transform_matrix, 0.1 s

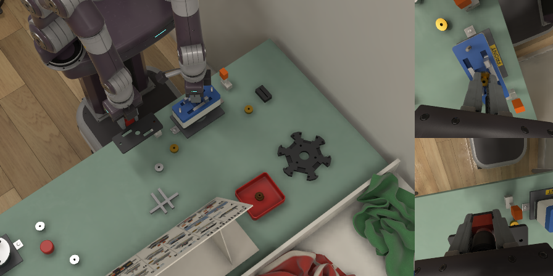R 297 -144 131, 0 0 -100, -2 100 0, 31. L 342 55 122, 1 0 -100, -83 56 -1, 13. Base. Camera 1168 -433 1833, -37 23 -90, 58 81 -3
right matrix: -1.000 -0.020 -0.004 0.297 -0.020 1.000 0.000 -0.144 0.004 0.001 -1.000 0.131; gripper: 0.031
left matrix: -0.560 -0.828 0.011 0.342 -0.828 0.560 -0.003 0.055 -0.004 -0.011 -1.000 0.122; gripper: 0.013
base: 0.000 0.000 0.000

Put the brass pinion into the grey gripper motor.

right matrix: -1.000 -0.020 -0.004 0.296 -0.020 1.000 0.001 -0.144 0.004 0.001 -1.000 0.131; gripper: 0.000
left matrix: -0.560 -0.828 0.011 0.342 -0.828 0.560 -0.003 0.056 -0.004 -0.011 -1.000 0.118; gripper: 0.000
